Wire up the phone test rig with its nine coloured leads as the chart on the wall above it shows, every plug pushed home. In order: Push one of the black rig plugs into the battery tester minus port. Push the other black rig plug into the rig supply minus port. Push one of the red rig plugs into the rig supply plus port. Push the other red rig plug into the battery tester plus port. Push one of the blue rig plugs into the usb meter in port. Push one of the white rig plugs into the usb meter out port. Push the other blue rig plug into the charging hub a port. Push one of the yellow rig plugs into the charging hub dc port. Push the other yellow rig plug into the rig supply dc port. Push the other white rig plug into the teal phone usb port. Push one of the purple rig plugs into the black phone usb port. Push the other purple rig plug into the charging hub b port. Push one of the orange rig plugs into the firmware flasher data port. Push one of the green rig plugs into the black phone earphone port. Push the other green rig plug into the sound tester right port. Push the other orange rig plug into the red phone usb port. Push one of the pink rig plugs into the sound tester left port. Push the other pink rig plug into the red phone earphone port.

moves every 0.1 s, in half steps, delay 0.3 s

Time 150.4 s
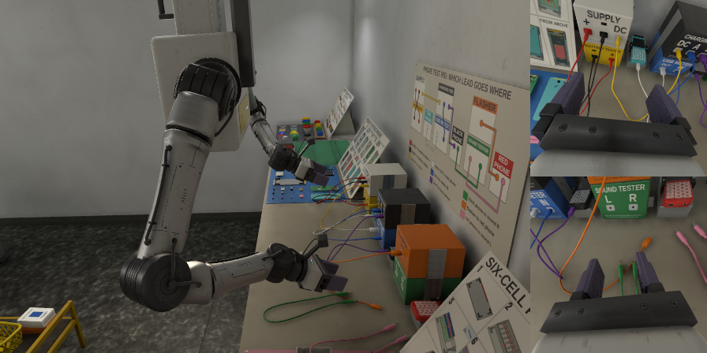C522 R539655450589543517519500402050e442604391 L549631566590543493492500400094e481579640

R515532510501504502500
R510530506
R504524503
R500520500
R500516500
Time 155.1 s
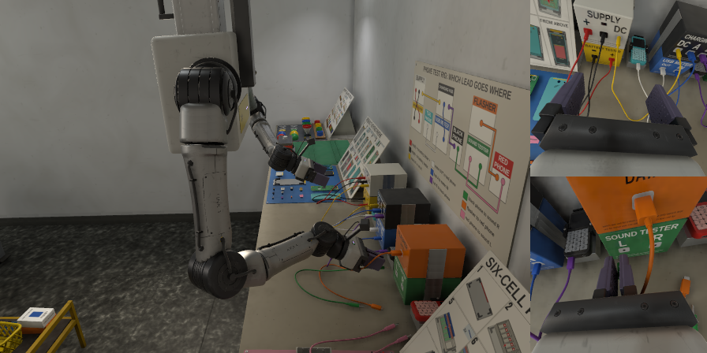C522 R570657465590544493492500400008e466620417 L549631566590543493492500400094e481579640

R506502549
R510500540
R516500530502502499500
R513498516
hold
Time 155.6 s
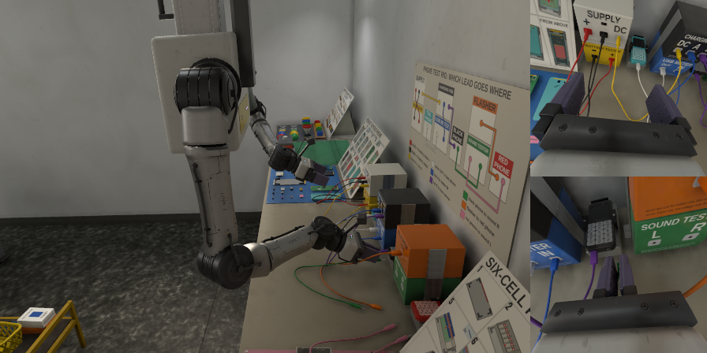C522 R572658478590544493492500400008e469622428 L549631566590543493492500400094e481579640

hold
hold
hold
R507502501
R514502501498498501500
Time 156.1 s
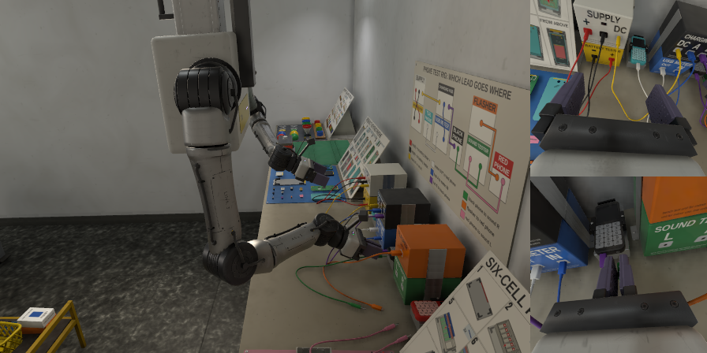C522 R573658481590544493491501400008e471623432 L549631566590543493492500400094e481579640

R519500501
R518500500
R519500497501500497500
R522498499
R526494498
R526492498500500496500
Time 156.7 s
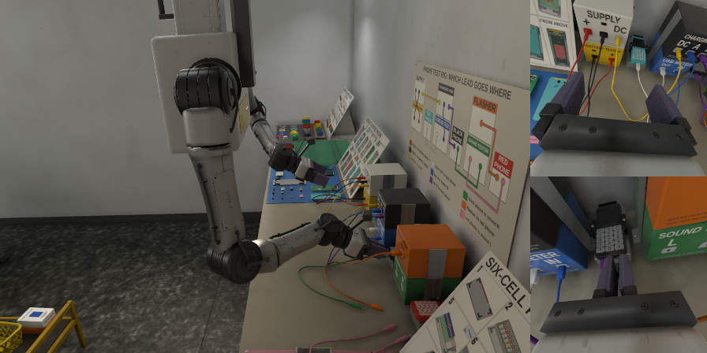C522 R576658481590544493492500400008e474623432 L549631566590543493492500400094e481579640

R530492497
hold
hold
R526494498500500496500
R513496500499500498500
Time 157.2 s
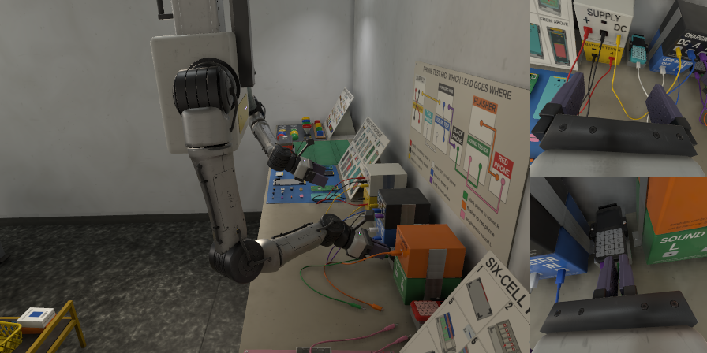C522 R578658481590544493492500400008e476623433 L548631566590544493492500400094e481579640

R503500501500500500500
R500502500
hold
hold
R504500500500500496500
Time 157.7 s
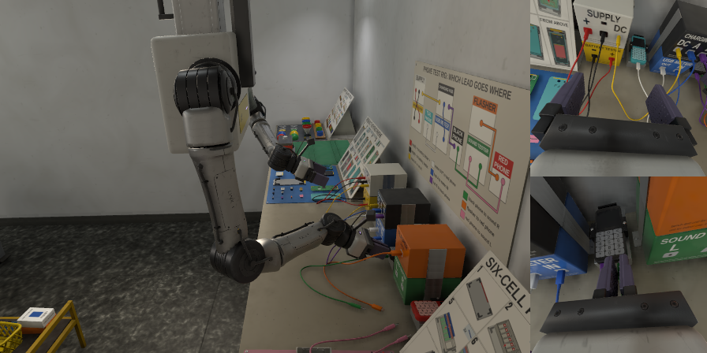C522 R578658481589545493492500400008e476623433 L549631566590543493492500400094e481579640

R509498500503500494500
R517494498514500492500
R525492496525498491500
R528492497512500493500
R529492498493500495500
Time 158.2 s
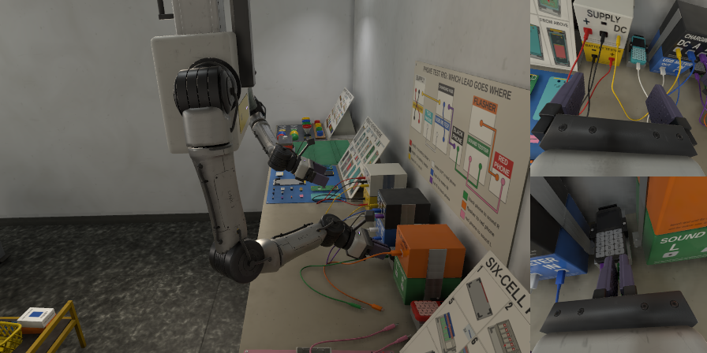C522 R578658481590542493492501400008e475623433 L548631566590544493492500400094e481579640

R525492500480502497500
R522492502478502498500
R522494502474500498500
R519494501475500500500
R505498502497500499500
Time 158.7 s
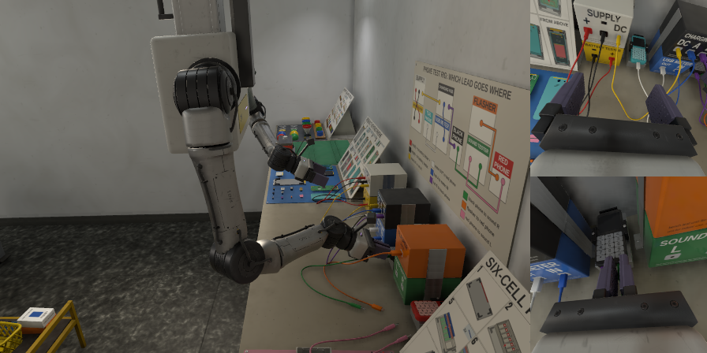C522 R579658480591541494492504400008e476622432 L548631566590544493492500400094e481579640

R493502499520500499500
R491504500520498499500
R489504501
hold
hold
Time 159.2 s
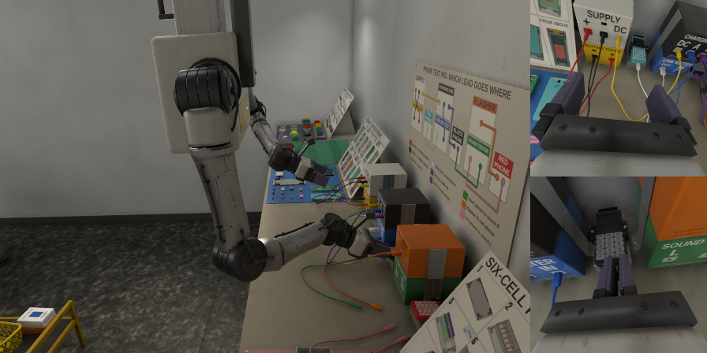C522 R580658481590542491492497400008e476623433 L549630566590543493492500400094e481579640

R496502502
R503502501500500500509
R505500502
hold
hold
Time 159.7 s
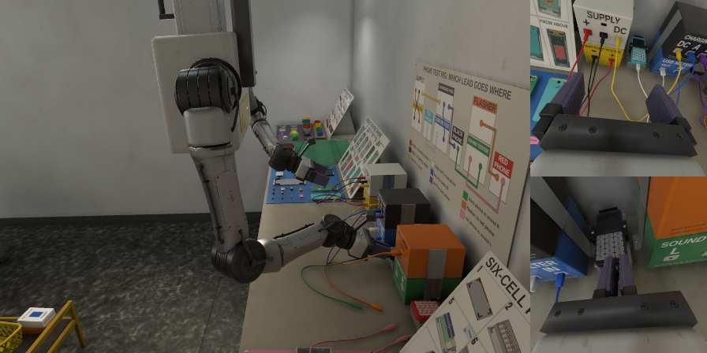C522 R579658481591542493492500400008e476623433 L549630566590543493492500400094e481579640

hold
hold
R497498499
R486486496499500503500
R475474486500500504533
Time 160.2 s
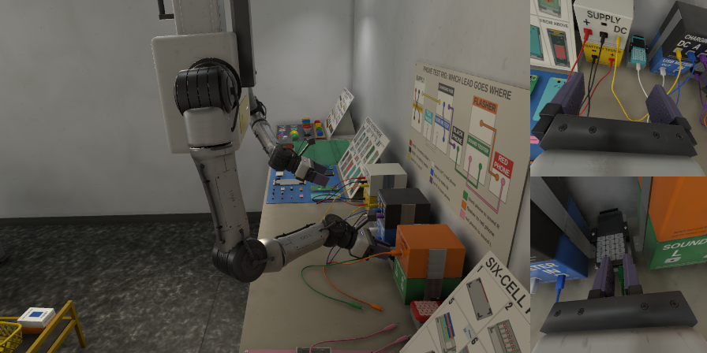C522 R580658481591541493492500400017e477622433 L549631566590543493492500400094e481579640

R472480460500500504500
R477492435
R479500423
R472498426
R446486454500502500500
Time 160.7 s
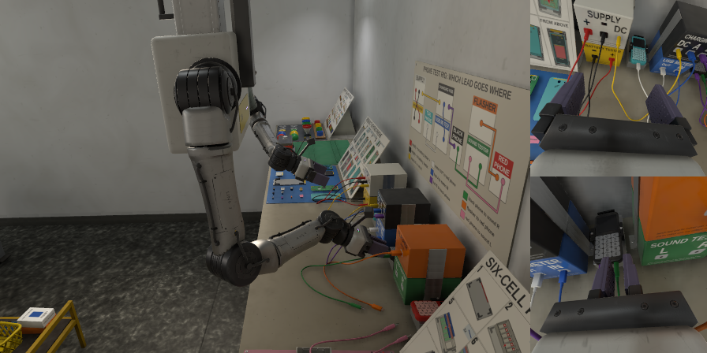C522 R576654477590544493492500400017e473622428 L549630566590543493492500400094e481579640

R426470480500504500500
R439438487500508500500
R467412477500514500500e467492488
R477416458499522498500
R469444446499530498500
